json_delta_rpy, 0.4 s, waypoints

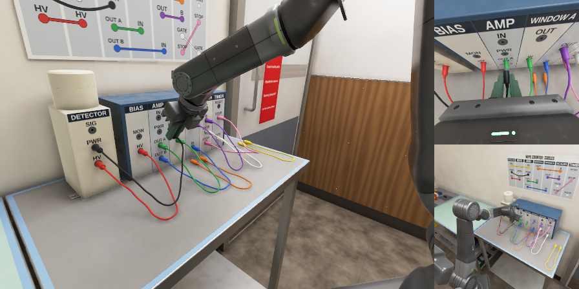R 461 -486 137, 37 -47 -80, -79 -62 0, 12. Base. Camera 450 134 345, -18 -92 -36, -98 18 3

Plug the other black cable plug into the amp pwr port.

{"arm": {"position": {"x": 7.9, "y": -9.8, "z": -0.4}, "rotation": {"roll": -2.2, "pitch": -1.7, "yaw": -0.2}, "grip": 0.00}}
